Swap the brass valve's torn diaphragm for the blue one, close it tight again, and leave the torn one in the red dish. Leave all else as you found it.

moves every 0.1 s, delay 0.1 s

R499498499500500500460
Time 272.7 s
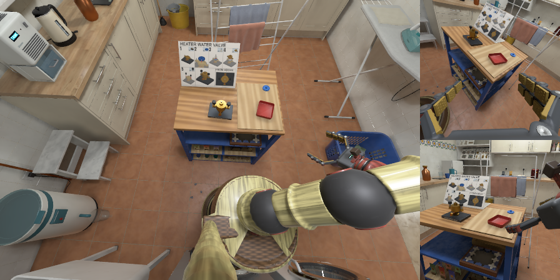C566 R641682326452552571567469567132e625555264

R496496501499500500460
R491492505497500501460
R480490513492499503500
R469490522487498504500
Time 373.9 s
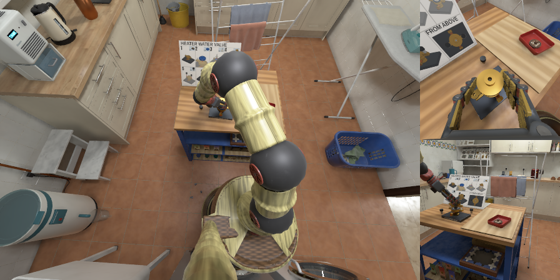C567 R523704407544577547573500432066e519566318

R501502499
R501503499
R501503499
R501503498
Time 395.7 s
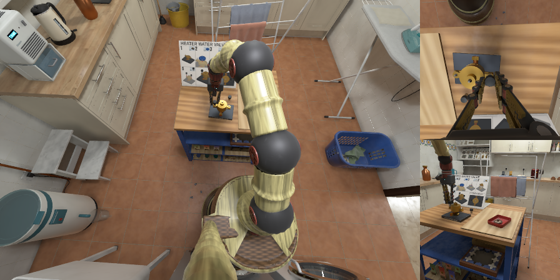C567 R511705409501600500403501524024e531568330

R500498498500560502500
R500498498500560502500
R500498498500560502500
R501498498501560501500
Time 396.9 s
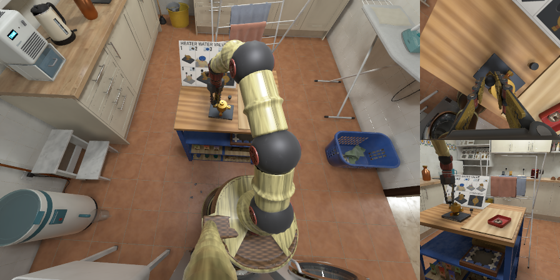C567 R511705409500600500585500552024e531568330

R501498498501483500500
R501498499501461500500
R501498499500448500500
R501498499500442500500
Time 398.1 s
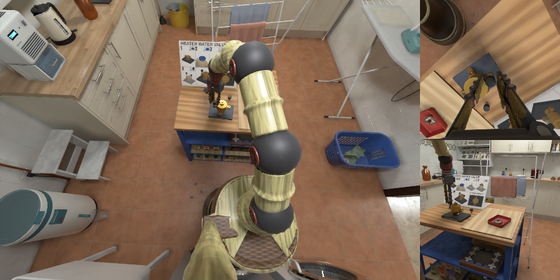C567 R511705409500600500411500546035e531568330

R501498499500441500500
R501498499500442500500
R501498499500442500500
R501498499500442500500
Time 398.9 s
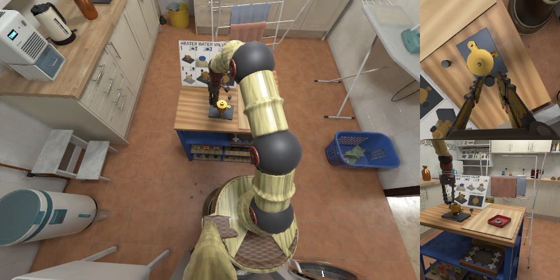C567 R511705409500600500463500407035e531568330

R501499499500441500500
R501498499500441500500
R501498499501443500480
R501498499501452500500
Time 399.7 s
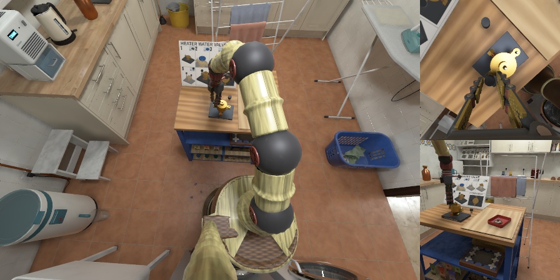C567 R511705409500600500552500415026e531568330

R501498499500552500500
R501498498500558500500
R501498498500558501500
R501498498500558501500
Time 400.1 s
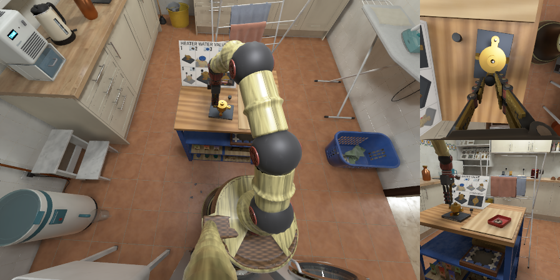C567 R511705409500600500484500401025e531568329

R502498498500559500500
R501498497500559500500
R501498497500559500500
R501498497500559501500
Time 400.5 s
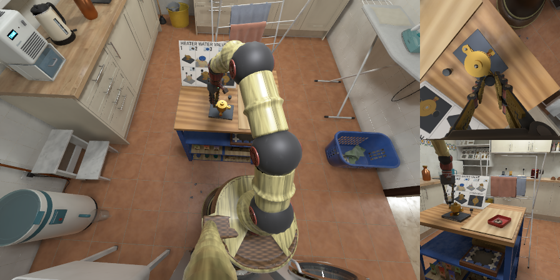C567 R511705409500600500416500445025e531568329

R501498497500559501500
R501498497500558501500
R501498497499558501500
R501498497499559501500
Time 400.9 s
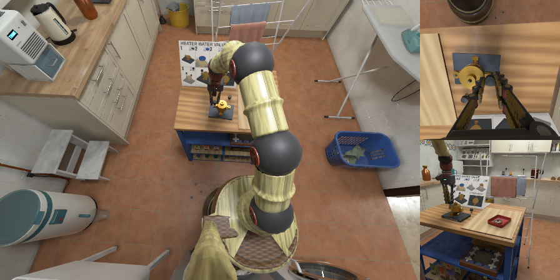C567 R511705409501600500406500535025e531568329

R500498497500559501500
R500498497500559501500
R500498497500558502500
R500498498500558502500
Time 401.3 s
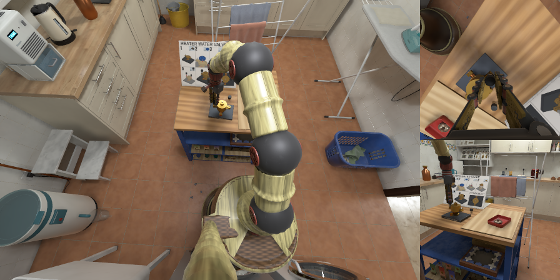C567 R511705409501600500454500589025e531569329

R500498498500559501500
R500498498501559501500
R500498498501560501500
R500498498500560501500
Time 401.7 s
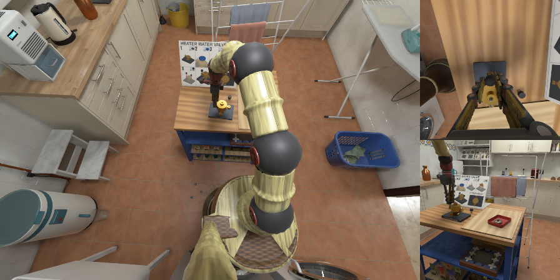C567 R511705409500600501533499594025e531568329

R501498498500559501500
R501499498500550500500
R501499498500539500500
R501499498499523500500
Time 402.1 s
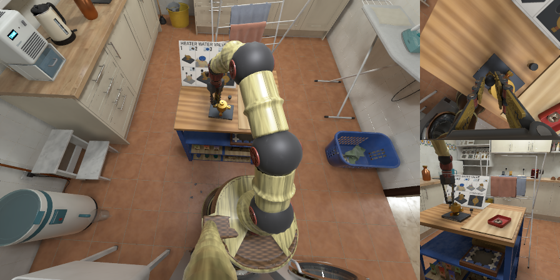C567 R511705409500600501585499552025e531568330

hold
Re498502506
hold
hold
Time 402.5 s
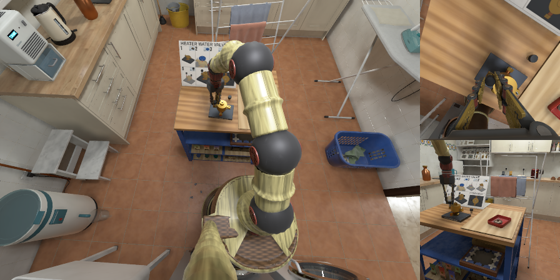C567 R511705409500600500589500546025e531568330

R501499498500502501510
R501498498500502501506
hold
hold
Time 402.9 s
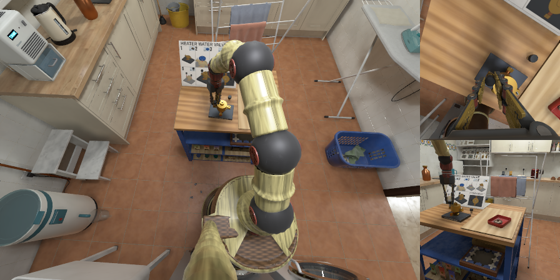C567 R511705409500600500589500545028e531568330

R501498498500501500500
hold
R501498500500500500503
R501498500
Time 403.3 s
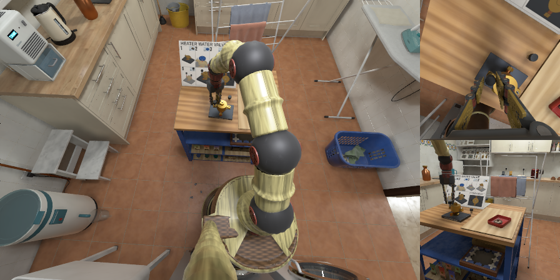C567 R511705409500600500589500545031e531568330

R501497499500499500500
R501492499500493500500
R501486499500484500500
R501478499500474500500
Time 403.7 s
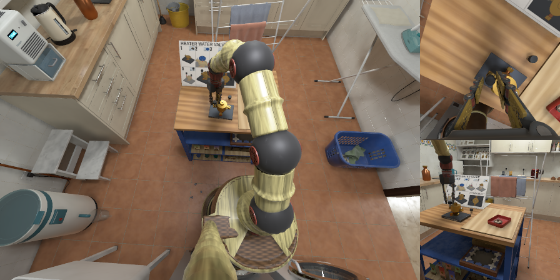C567 R511702409500600500584500554034e531567329

R502474499500467500500
R507476504500463500500
R514482511500461500500
R522493519500456500500
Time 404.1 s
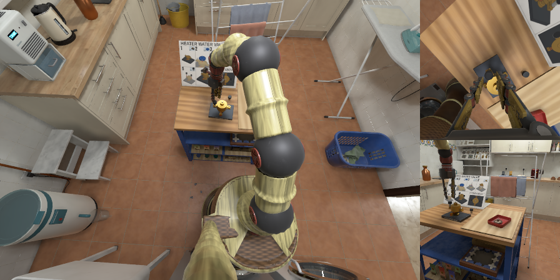C567 R513694412500600500547500588034e533563328

R527501524500450500500
R530508525500446500500
R529511525500444500500
R529514524500444500500
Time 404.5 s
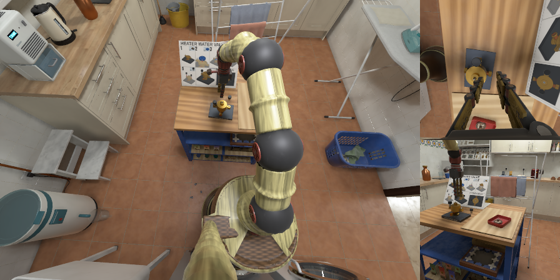C567 R524697422500600499475500597034e538570334

R527516523501444500500
R526519522501445499500
R524521520501447499500
R520522516501453500500
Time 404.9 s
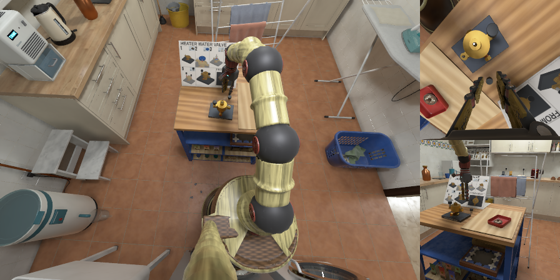C567 R534705431500600499414501551034e543581341

R515521511501459500500
R510518507501466500500
R506515504501473500500
R503511501501482500500
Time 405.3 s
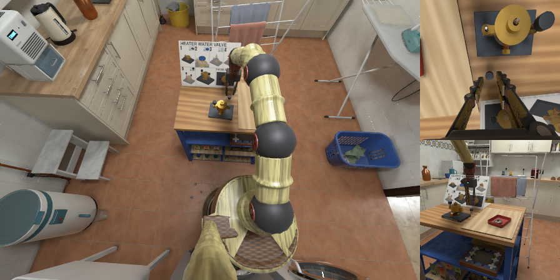C567 R539714435500600499400500504034e545589345

R501507500501489500500
R501503499
hold
hold
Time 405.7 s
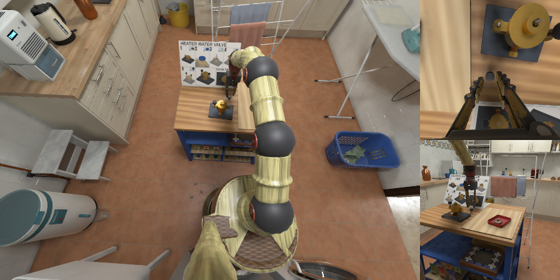C567 R539716436500600500400500494034e545591346

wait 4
R500505499
R500512499
R500516498
R501513499501500500481
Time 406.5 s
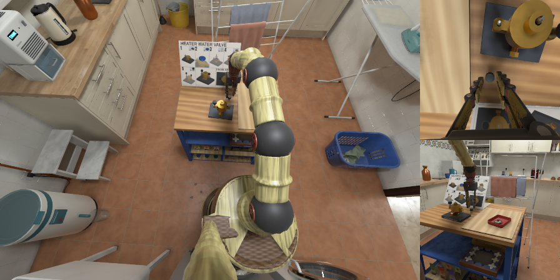C567 R539721436500600500400500494034e545594347

R501507498
R501503498
hold
hold
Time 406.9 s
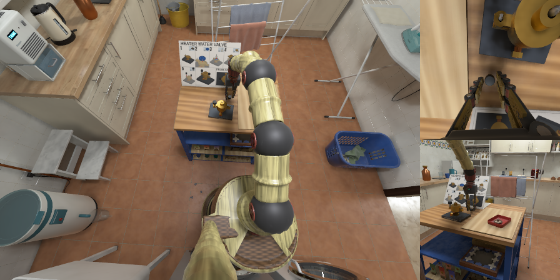C567 R539723436500600500400500494034e545595347

hold
hold
hold
hold
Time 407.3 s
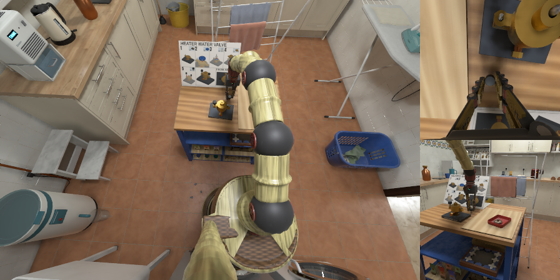C567 R539723436500600500400500494025e545595347

R501494498500492500500
R501488498500482500500
R501480497500469500500
R501475495500459500500
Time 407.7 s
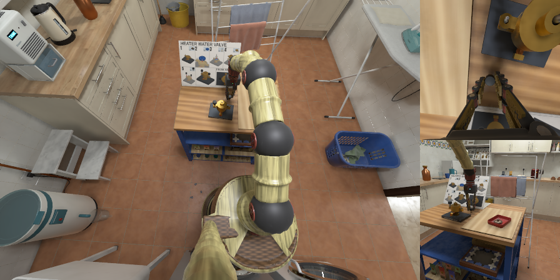C567 R539721435500600500403500477025e545592346

R500471492500452500500
R499471487500448499500
R499472484500446499500
R499474481499446499500
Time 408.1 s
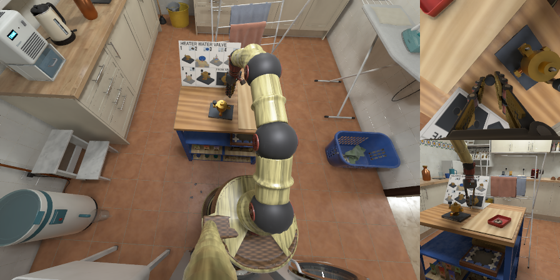C567 R538710432500600501440501420025e545582341

R498477478499446500500
R498480476499446500500
R498482474500446500500
R498483474500446500500
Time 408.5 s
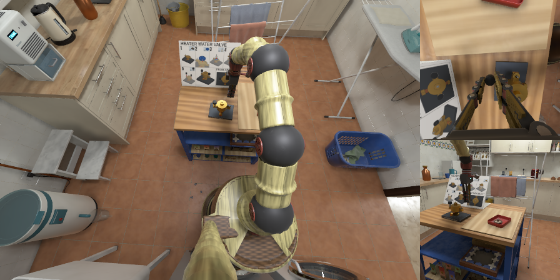C567 R537702423500600501513501401025e545571334

R498487471499446499500
R498490472499448499500
R498495473499452500500
R498499476500457500500
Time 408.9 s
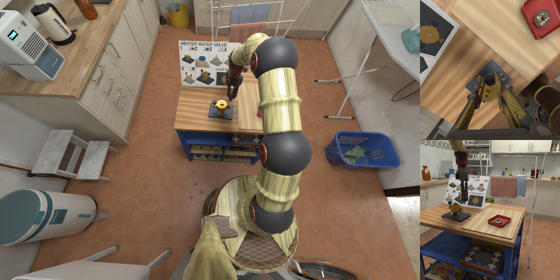C567 R536697411500600500582500442025e544563328

R499503482500465500500
R499506487499473500500
R500506493499481500500
R500505497500488500500
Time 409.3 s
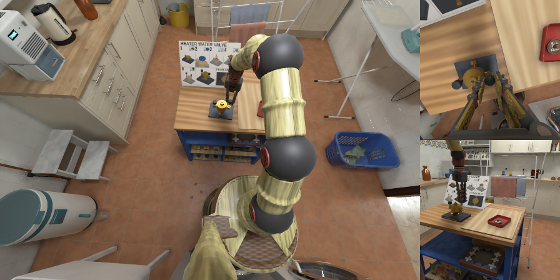C567 R535699406500600500597500478025e544562327

hold
R501499498
hold
R501499499
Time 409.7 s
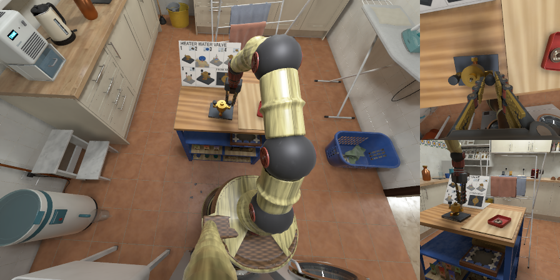C567 R535701405500600500599500485025e544562326

hold
hold
R501498499
hold
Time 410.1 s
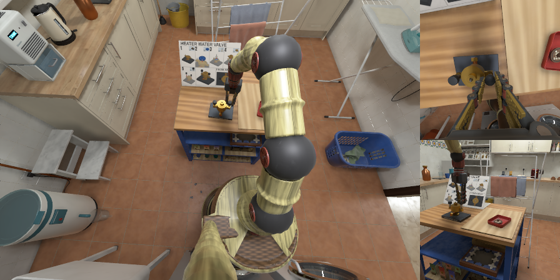C567 R535701406500600500599500484025e544562326

hold
R501500499
R501501499
R501503499
R501503499
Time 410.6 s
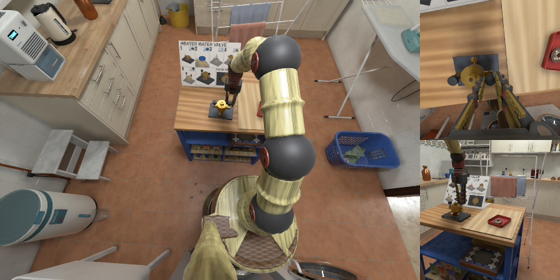C567 R535702406500600500599500484025e544563327

R501504499
R501503499500502500500
R501502498500512500500
R501500498500525501500
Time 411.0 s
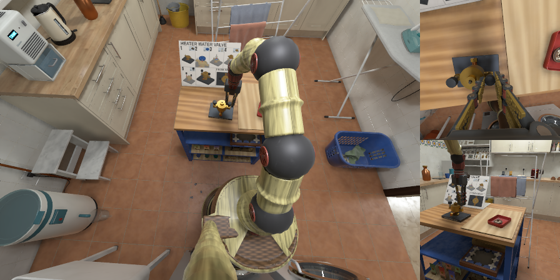C567 R535704406500600500596500474025e544564328

R501500498500541501500
R501500498500552500500
R501500498500557501500
R501500498500558501500
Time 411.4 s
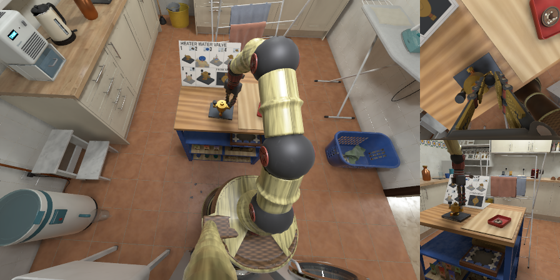C567 R535704406500600500563500423024e544564328

R501500498500558501500
R501500498500559501500
R501500498500559501500
R501500498500558501500
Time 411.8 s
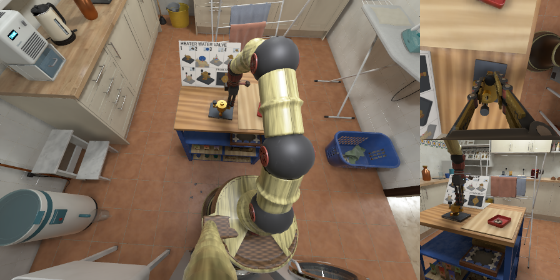C567 R535704406500600500486500401024e544564328

R501500498500558500500
R501500498500558500500
R501500497500558501500
R501500497500559501500
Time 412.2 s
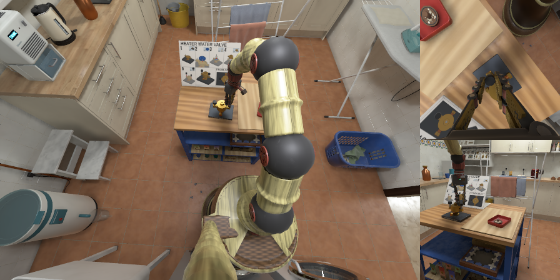C567 R535704406500600500418500442024e544564328

R501500497500559501500
R501500497500558500500
R501500497500558501500
R501500497500558501500
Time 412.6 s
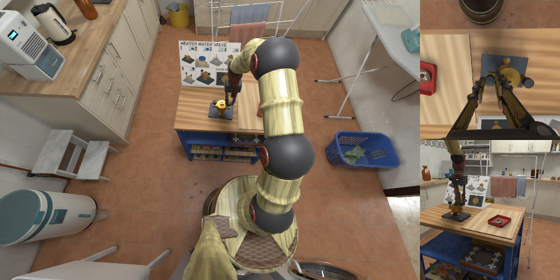C567 R535704406500600500402500521024e544564328

R501500497500558501500
R501500497500558501500
R500500497500558501500
R500500498500558501500
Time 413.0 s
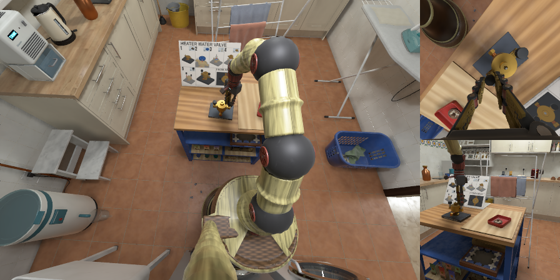C567 R535704406501600500449500586024e543564328

R500500498500558501500
R500500498501558501500
R500500498501558501500
R500500498501559501500
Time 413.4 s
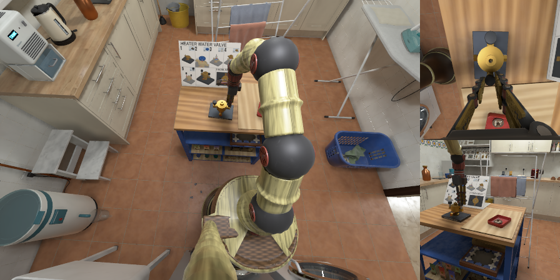C567 R535704406500600500538500593024e543564328

R500500498501559501500
R500500498501556501500
R501500498501547500500
R501500498500536500500
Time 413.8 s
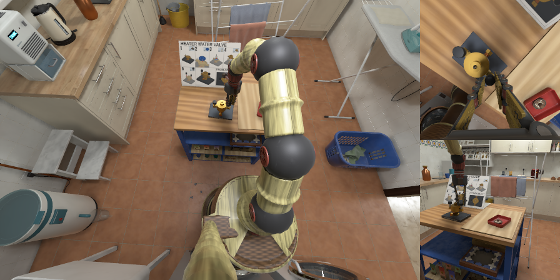C567 R535704406500600500587500549024e543564328

R501500498500521500500
hold
hold
hold
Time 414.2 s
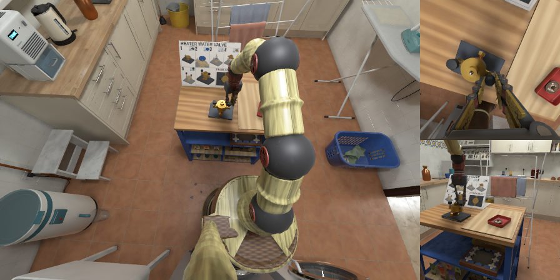C567 R535704406500600500595500533024e544564328

R501500498500500500510
R501499499500498500500
R501499499500488500500
R501499499500474500500
R501499499500458500500
R501498499500447500500
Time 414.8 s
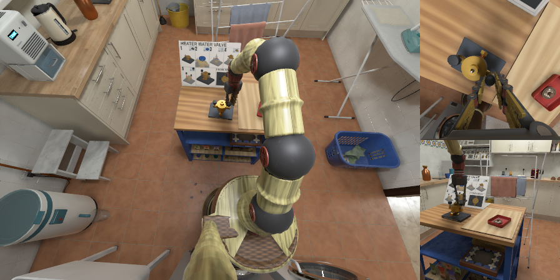C567 R535704406500600500584500554029e544564328

R501497499501442500500
R501497498501442500500
R501498498500442500500
R501498499500441500500
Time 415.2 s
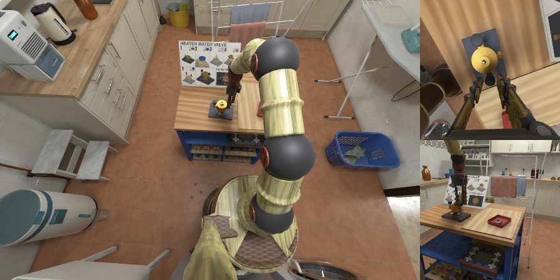C567 R535704406500600500518500598035e544564327

R501499499500441500500
R501499499500442500500
R501498499500442499500
R501498499500441499500
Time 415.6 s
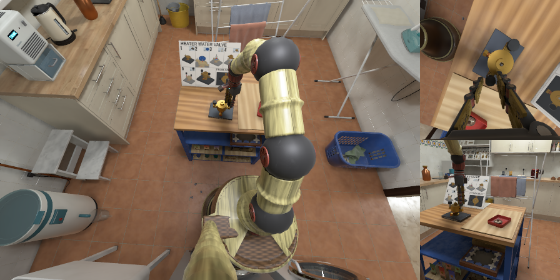C567 R535704406500600500439500580035e544564327

R501498499500441500500
R501498499500442500500
R501498499500442500500
R501498499500441500500
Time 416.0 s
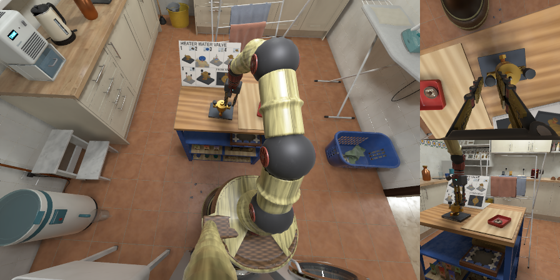C567 R535704406500600500400500509035e544564327

R501499499500441500500
R501498499501442500500
R501498499501442500500
R501498499500441500500
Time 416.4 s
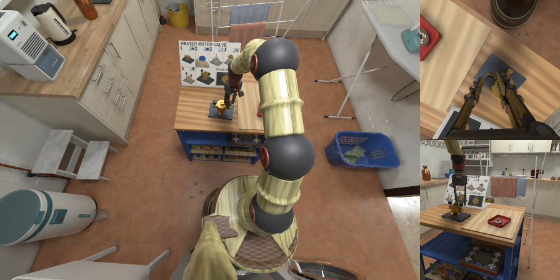C567 R535704406500600500427500432035e544564327

R501499498500441499500
R501499499500442500500
R500498499500442500500
R501498499500443500480
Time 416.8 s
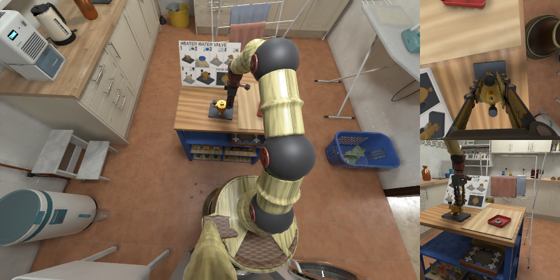C567 R535704406500600500501500400035e544564328

R501498499501452500500
R501498499501466500500
R501498499500492500500
R501499499500518500500
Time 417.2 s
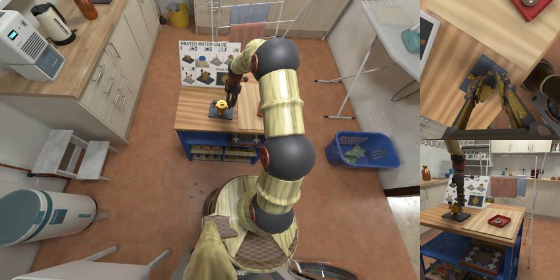C567 R535704406500600501557501418028e544564327

R501499498500540500500
R501499498500553500500
R501499498500558501500
R501499498500559501500
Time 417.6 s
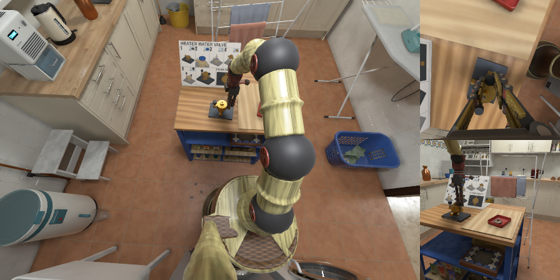C567 R535704406500600500492500400025e544564327

R501499498500559501500
R501499498500559501500
R501499497500558501500
R501499497500558501500
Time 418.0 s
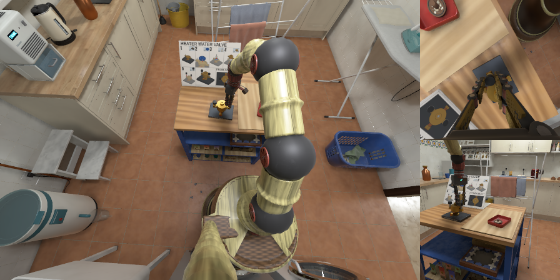C567 R535704406500600501421501439024e544564327

R501499497499559501500
R501499497499559501500
R501499497500559501500
R501499497500558501500
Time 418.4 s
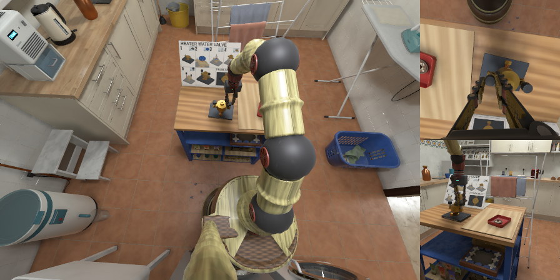C567 R535704406501600501402501518024e543564327

R501499498500558501500
R501499498500559502500
R501499498500559502500
R501499498500559502500
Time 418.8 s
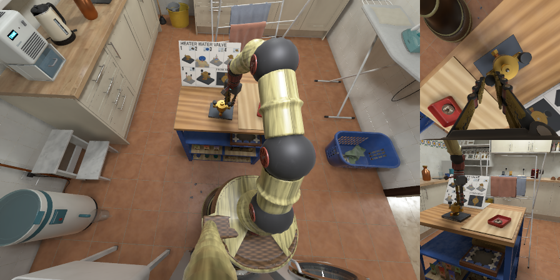C567 R535704406501600500439500579024e544564327

R500499498500559501500
R500499498501559501500
R500499498501558501500
R501499498501558500500
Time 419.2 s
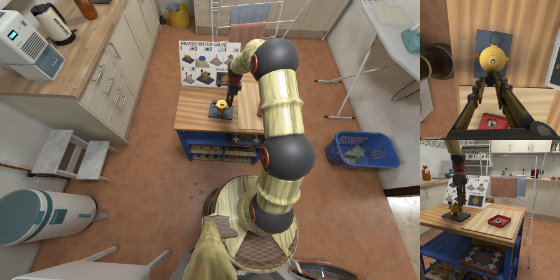C567 R535704406500600500528500596024e544564327

R501499498500559500500
R501499498500557500510
R501499498501548500500
R501499498501534500500
